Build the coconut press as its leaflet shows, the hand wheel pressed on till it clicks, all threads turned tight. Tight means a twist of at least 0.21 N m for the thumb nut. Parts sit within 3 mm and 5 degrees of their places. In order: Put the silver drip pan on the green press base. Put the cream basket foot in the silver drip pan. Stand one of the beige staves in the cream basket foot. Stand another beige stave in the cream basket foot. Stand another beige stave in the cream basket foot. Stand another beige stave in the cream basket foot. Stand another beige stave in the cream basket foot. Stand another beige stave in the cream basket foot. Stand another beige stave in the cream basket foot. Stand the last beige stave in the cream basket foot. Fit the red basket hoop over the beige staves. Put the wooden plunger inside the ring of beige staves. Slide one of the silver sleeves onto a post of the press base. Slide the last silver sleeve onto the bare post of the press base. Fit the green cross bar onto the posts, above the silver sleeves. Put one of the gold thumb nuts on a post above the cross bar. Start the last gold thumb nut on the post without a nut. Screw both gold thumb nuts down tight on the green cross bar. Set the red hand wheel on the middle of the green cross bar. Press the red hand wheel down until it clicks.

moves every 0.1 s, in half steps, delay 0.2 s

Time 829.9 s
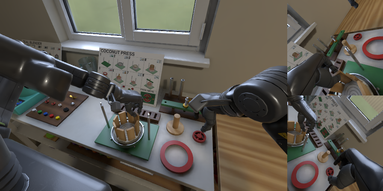C540 R538587314500600500490500600021t515522624i515572625m506543574r490540566l479539560e576574230 L485610346508600503414508449000t516464624i516444627m506456567r490459559l478460553e385548356

L498482498
hold
Lt500494498i501507497
hold
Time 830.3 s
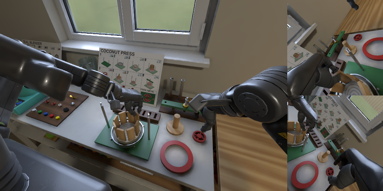C540 R538587314500600500490500600021t515522624i515572625m506543574r490540566l479539560e576574230 L485608346508600503414508449000t516463624i516444627m506456567r490459559l478460553e385547355

hold
hold
L494500499500506498500
L491504497499510494500
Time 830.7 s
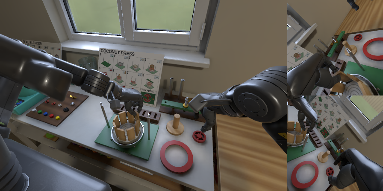C540 R538587314500600500490500600021t515522624i515572625m506543574r490540566l479539560e576574230 L485608346508600503414508449000t516464624i516444626m506456567r490459559l478460553e385547355

L492508499499508494500
L494510499
L500506498
L502502500
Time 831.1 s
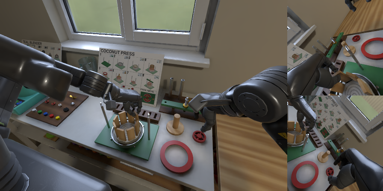C540 R538587314500600500490500600021t515522624i515572625m506543574r490540566l479539560e576574230 L484610346511599502412510453000t516464624i516444626m506456567r490459559l478460553e382550356

L502502502
L500504500
L498506498
L496508499
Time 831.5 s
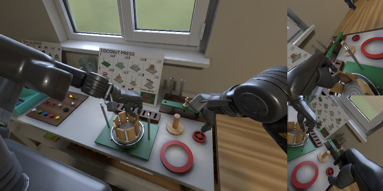C540 R538587314500600500490500600021t515522624i515572625m506543574r490540566l479539560e576574229 L485611346511599502412510453000t516464624i516444626m506456567r490459559l478460553e383551357

L496510499
L498510498
L498508498
L496504499
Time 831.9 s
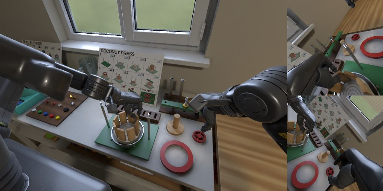C540 R538587314500600500490500600021t515522624i515572625m506543574r490540566l479539560e576574230 L485614346511599502412510453000t516464624i516444626m506456567r490459559l478460553e383552357

L496500499
L498498498t499494498i501507498
hold
R498500500 Lt499495499i501506498
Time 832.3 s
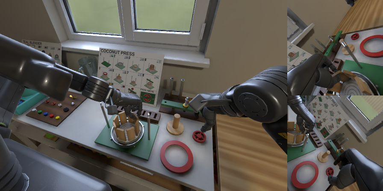C540 R538587314500600500490500600021t515522624i515572625m506543574r490540566l479539560e576574230 L484614346511599502412510453000t516464624i516444626m506456567r490459559l478460553e383553357

R492514503 Lt500498499i500502499
R483536511498500500500 L498496500t501500500i500499500
R473566520496500499500 Lt501501500
R466592529494500499500 L498494500t501502500i500498500
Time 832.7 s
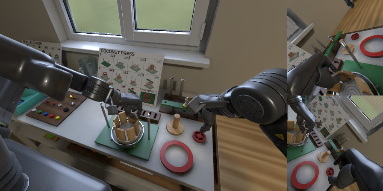C540 R536593316500600499490501600021t515522624i515572625m506543574r490540566l479539560e576575230 L484614346511599502412510453000t515465624i516443626m506456567r490459559l478460553e383553357

R463608534494500499500 L496478501t500503500i500498500
R461612534494500499500 L490460501t500505500i499494500m500500501r500500501l500500501e488472488
R460612530494500499500 L466448517500498500500t500508500i499490500m500500502r500500502l500501502
R462606528496500499500e500522553 L437448538500494502500t500506500m500500502l501502503
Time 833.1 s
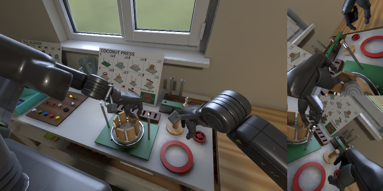C540 R530613322500600494490506599021t515522624i515572625m506543574r490540566l479539560e577578238 L484610347511599502412511453004t516468624i516441626m506456567r490459559l478460554e382550356

R471586523 L411454556498490502500m500500502r500500502l501501503
R482558515500500500500 L398464564499490504500i500499500m500500502r500500502l501501503
R493530505 L390472563499490504500m500500502r500500502e394516465
R498508500 L385474558499488504500m500500502r500500502l500500502e397520459
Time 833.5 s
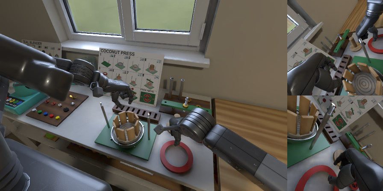C540 R524632327501600491490509599021t515522624i515572625m506543574r490540566l479539560e577583246 L467601357509600502415509448014t515473624i515432626m507456569r490459562l479461557e363549351

L380476546499488504500m500500502r500500502e400526452
L376476535499488506500m500500502r500500502e405532448
L374478523499488506500m500500502e412536442
L375476513499488506500m500500502r500501501e414542436
